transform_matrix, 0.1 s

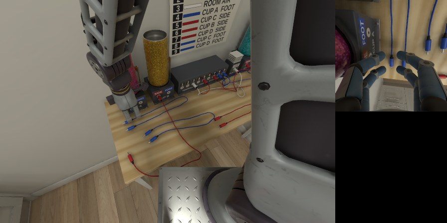R 602 344 59, 6 5 -100, -85 -52 -8, 22, tips 18 -19 147, 18 19 146, -18 19 147, -18 -20 147. Base. Head 0 55. Camera 304 190 493, 58 0 -82, 0 -100 0
matrix: 0.526 -0.848 0.063 0.602 -0.851 -0.524 0.046 0.344 -0.006 -0.078 -0.997 0.059; gripper: 0.022; thumb: 0.018 -0.019 0.147; index: 0.018 0.019 0.146; middle: -0.018 0.019 0.147; ring: -0.018 -0.020 0.147
base: 0.000 0.000 0.000
head: 0.000 0.957

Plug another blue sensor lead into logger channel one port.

matrix: 0.518 -0.854 0.038 0.603 -0.855 -0.518 0.028 0.345 -0.005 -0.047 -0.999 0.049; gripper: 0.023; thumb: 0.018 -0.019 0.146; index: 0.018 0.020 0.146; middle: -0.018 0.018 0.147; ring: -0.018 -0.019 0.147
